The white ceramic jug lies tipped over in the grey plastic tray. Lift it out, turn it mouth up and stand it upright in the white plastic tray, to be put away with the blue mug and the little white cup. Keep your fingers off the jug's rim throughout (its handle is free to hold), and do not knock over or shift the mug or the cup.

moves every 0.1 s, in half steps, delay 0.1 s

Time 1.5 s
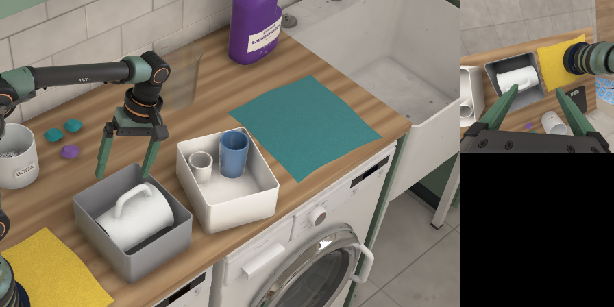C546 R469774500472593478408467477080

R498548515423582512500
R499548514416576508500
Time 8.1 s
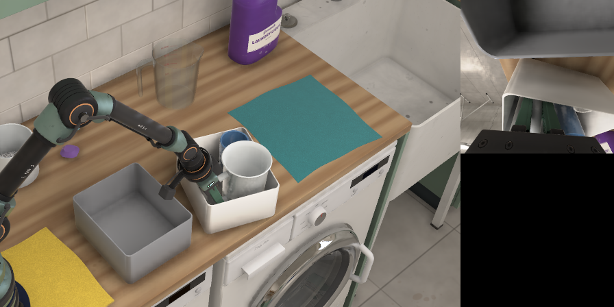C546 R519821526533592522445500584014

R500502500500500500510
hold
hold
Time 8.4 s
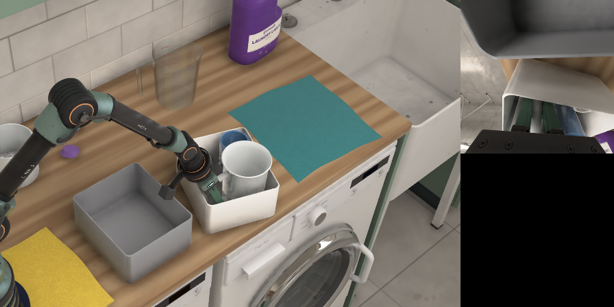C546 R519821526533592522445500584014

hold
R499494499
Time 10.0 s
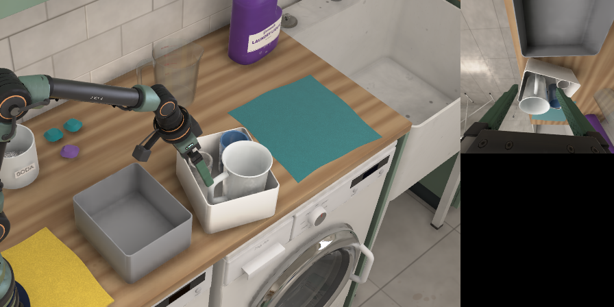C546 R506786518530593520445500583080

hold
hold
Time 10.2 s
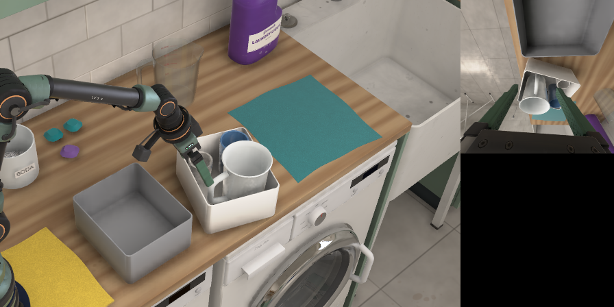C546 R506786518530593520445500583080

hold
hold
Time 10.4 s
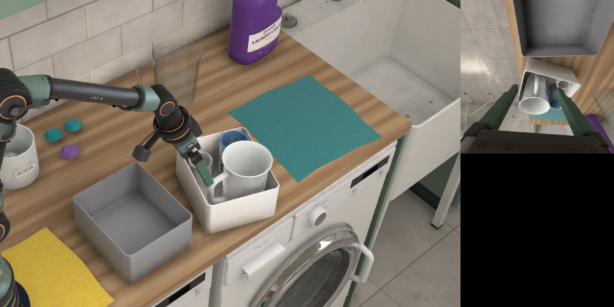C546 R506786518530593520445500583080

hold
hold
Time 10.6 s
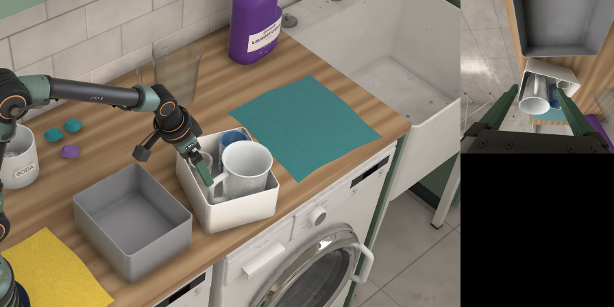C546 R506786518530593520445500583080

done
